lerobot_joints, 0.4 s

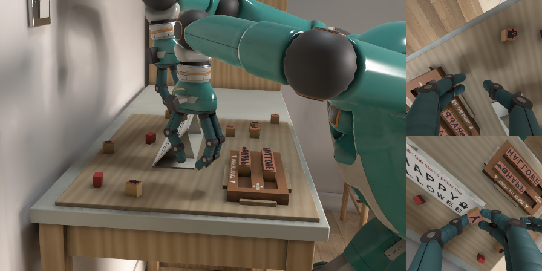R joints 138 35 -83 70 118 -97 -59, 518 29 133, -17 2 -99, -55 83 11, 17, tips 0 -18 145, 12 18 147, -12 15 146. L joints 122 71 -74 109 -77 93 29, 492 173 71, -1 1 -100, 79 -61 -1, 31, tips 0 24 145, 12 -23 146, -12 -24 147. Torso joints 321. Base. Camera 559 1097 382, -9 -96 -28, -100 8 3
{"right_j1.pos": 138.4, "right_j2.pos": 35.4, "right_j3.pos": -83.0, "right_j4.pos": 69.8, "right_j5.pos": 118.2, "right_j6.pos": -97.1, "right_j7.pos": -58.7, "right_grip.pos": 14, "right_thumb_x.pos": 0.0, "right_thumb_y.pos": -17.7, "right_thumb_z.pos": 145.1, "right_index_x.pos": 11.5, "right_index_y.pos": 18.5, "right_index_z.pos": 147.0, "right_middle_x.pos": -11.5, "right_middle_y.pos": 15.0, "right_middle_z.pos": 145.6, "left_j1.pos": 121.5, "left_j2.pos": 71.0, "left_j3.pos": -74.1, "left_j4.pos": 109.2, "left_j5.pos": -77.3, "left_j6.pos": 92.8, "left_j7.pos": 28.7, "left_grip.pos": 24, "left_thumb_x.pos": 0.0, "left_thumb_y.pos": 24.2, "left_thumb_z.pos": 145.4, "left_index_x.pos": 11.5, "left_index_y.pos": -23.0, "left_index_z.pos": 146.2, "left_middle_x.pos": -11.5, "left_middle_y.pos": -24.4, "left_middle_z.pos": 146.9, "t1.pos": 321.1, "forward.pos": 0.0, "left.pos": 0.0, "turn_left.pos": 0.0}

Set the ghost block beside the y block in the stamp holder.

{"right_j1.pos": 137.7, "right_j2.pos": 25.6, "right_j3.pos": -78.4, "right_j4.pos": 71.1, "right_j5.pos": 121.2, "right_j6.pos": -95.2, "right_j7.pos": -64.6, "right_grip.pos": 2, "right_thumb_x.pos": 0.0, "right_thumb_y.pos": -14.5, "right_thumb_z.pos": 144.6, "right_index_x.pos": 11.5, "right_index_y.pos": 14.3, "right_index_z.pos": 146.0, "right_middle_x.pos": -11.5, "right_middle_y.pos": 14.6, "right_middle_z.pos": 145.5, "left_j1.pos": 119.7, "left_j2.pos": 65.3, "left_j3.pos": -75.3, "left_j4.pos": 86.9, "left_j5.pos": -81.8, "left_j6.pos": 93.1, "left_j7.pos": 2.7, "left_grip.pos": 24, "left_thumb_x.pos": 0.0, "left_thumb_y.pos": 23.8, "left_thumb_z.pos": 145.6, "left_index_x.pos": 11.5, "left_index_y.pos": -22.6, "left_index_z.pos": 146.2, "left_middle_x.pos": -11.5, "left_middle_y.pos": -24.0, "left_middle_z.pos": 146.8, "t1.pos": 322.2, "forward.pos": -0.1, "left.pos": 0.1, "turn_left.pos": 0.0}
